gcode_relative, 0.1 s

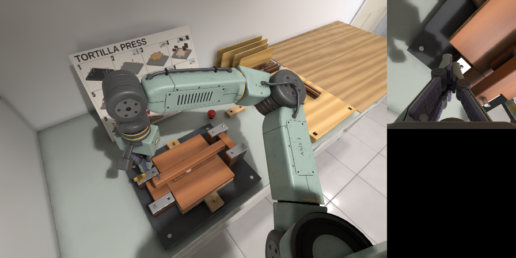R 536 263 976, 0 0 -100, -45 -89 0, 0. Base. Camera 261 218 1444, 60 -19 -78, -26 -96 3

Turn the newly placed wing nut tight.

G91 G1 X-11.5 Y3.0 Z-0.1 A0.0 B0.0 C0.0 S0.3
